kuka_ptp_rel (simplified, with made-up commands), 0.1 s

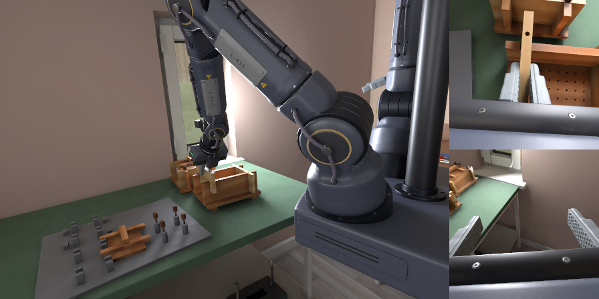R joints 89 -17 -8 128 62 91 40, 233 -409 344, 91 21 -36, 25 -96 8, 110. L joints 14 34 14 120 42 -16 108, 519 182 115, 61 -16 -78, -26 -97 0, 11. Torso joints 500. Base. Camera -144 626 376, 75 -61 -24, -64 -76 -8

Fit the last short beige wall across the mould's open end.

L: PTP_REL {A1 0.72, A2 0.68, A3 0.61, A4 -0.02, A5 -0.85, A6 -0.60, A7 0.38}
L: GRIP(0.1)
